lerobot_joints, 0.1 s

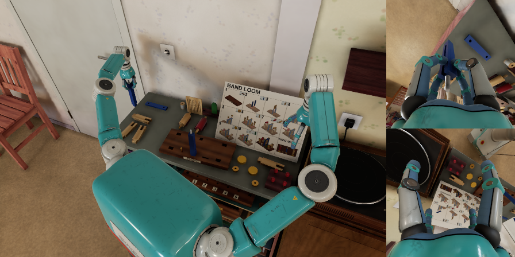R joints 117 53 -73 61 109 -115 -51, 524 -247 361, 0 0 -100, 1 100 0, 126, tips 0 -73 123, 72 0 123, 0 72 123, -72 0 123. L joints 98 84 -110 36 -62 90 -20, 444 714 165, 0 2 -100, 98 21 0, 17, tips 0 10 122, 16 0 121, 0 -20 122, -12 0 122. Torso joints 326. Base. Camera -196 -473 1125, 46 52 -72, 68 -73 -8
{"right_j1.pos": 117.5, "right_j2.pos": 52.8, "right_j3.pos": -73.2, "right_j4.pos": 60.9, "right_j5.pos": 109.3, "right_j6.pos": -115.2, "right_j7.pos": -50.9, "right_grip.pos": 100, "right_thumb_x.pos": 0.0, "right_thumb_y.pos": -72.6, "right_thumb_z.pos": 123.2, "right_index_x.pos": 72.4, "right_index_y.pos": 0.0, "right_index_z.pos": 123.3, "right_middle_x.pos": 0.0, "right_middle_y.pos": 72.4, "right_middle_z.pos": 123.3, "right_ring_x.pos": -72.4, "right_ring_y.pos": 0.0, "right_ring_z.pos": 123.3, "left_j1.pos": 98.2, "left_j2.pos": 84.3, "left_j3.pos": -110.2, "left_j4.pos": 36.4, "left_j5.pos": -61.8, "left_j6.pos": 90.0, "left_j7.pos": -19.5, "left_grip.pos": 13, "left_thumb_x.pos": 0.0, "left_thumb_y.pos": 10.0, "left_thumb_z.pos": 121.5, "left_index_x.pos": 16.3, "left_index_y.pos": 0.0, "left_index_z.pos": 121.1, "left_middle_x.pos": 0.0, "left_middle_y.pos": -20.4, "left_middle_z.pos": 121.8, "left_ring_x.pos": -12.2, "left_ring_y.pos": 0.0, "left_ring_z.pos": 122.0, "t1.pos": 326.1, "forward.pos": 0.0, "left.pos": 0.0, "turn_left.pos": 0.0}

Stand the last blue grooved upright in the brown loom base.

{"right_j1.pos": 117.5, "right_j2.pos": 52.9, "right_j3.pos": -73.2, "right_j4.pos": 61.0, "right_j5.pos": 109.3, "right_j6.pos": -115.2, "right_j7.pos": -50.9, "right_grip.pos": 100, "right_thumb_x.pos": 0.0, "right_thumb_y.pos": -72.5, "right_thumb_z.pos": 123.2, "right_index_x.pos": 72.3, "right_index_y.pos": 0.0, "right_index_z.pos": 123.3, "right_middle_x.pos": 0.0, "right_middle_y.pos": 72.3, "right_middle_z.pos": 123.3, "right_ring_x.pos": -72.3, "right_ring_y.pos": 0.0, "right_ring_z.pos": 123.3, "left_j1.pos": 102.5, "left_j2.pos": 84.6, "left_j3.pos": -110.4, "left_j4.pos": 40.1, "left_j5.pos": -63.8, "left_j6.pos": 91.8, "left_j7.pos": -10.9, "left_grip.pos": 2, "left_thumb_x.pos": 0.0, "left_thumb_y.pos": -19.0, "left_thumb_z.pos": 96.5, "left_index_x.pos": -20.7, "left_index_y.pos": 0.0, "left_index_z.pos": 88.1, "left_middle_x.pos": 0.0, "left_middle_y.pos": 21.6, "left_middle_z.pos": 84.8, "left_ring_x.pos": 27.8, "left_ring_y.pos": 0.0, "left_ring_z.pos": 80.0, "t1.pos": 326.1, "forward.pos": 0.0, "left.pos": 0.0, "turn_left.pos": 0.0}
